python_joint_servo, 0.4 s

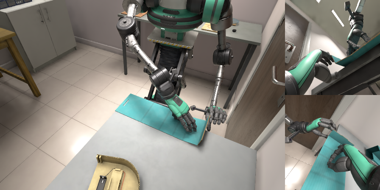R joints 74 -9 -83 43 88 -52 -35, 517 194 817, -3 -4 -100, 17 98 -5, 38, tips 21 40 124, 21 52 123, 3 135 117, -14 121 116, -31 111 98. L joints -1 21 -7 65 22 71 1, 486 335 811, 100 3 3, 3 1 -100, 36, tips 15 -22 124, 21 -75 126, 4 -72 125, -12 -72 122, -27 -74 109. Torso joints 260. Base. Camera 1034 247 1405, -68 -29 -67, -40 92 1
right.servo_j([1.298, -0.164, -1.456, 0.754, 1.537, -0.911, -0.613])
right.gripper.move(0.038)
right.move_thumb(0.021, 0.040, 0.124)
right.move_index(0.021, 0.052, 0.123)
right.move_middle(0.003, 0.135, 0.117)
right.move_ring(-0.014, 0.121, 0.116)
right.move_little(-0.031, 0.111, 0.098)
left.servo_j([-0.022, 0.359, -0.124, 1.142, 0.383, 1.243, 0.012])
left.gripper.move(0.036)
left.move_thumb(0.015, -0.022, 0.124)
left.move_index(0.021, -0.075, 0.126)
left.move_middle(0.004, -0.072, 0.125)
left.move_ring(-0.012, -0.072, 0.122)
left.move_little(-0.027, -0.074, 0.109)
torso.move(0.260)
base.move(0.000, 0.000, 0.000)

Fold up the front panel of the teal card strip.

right.servo_j([1.277, -0.103, -1.479, 0.856, 1.477, -0.843, -0.464])
right.gripper.move(0.020)
right.move_thumb(0.020, 0.054, 0.118)
right.move_index(0.020, 0.048, 0.122)
right.move_middle(0.005, 0.131, 0.118)
right.move_ring(-0.014, 0.120, 0.116)
right.move_little(-0.032, 0.112, 0.097)
left.servo_j([-0.015, 0.346, -0.158, 1.148, 0.359, 1.256, 0.018])
left.gripper.move(0.037)
left.move_index(0.022, -0.078, 0.126)
left.move_middle(0.004, -0.071, 0.125)
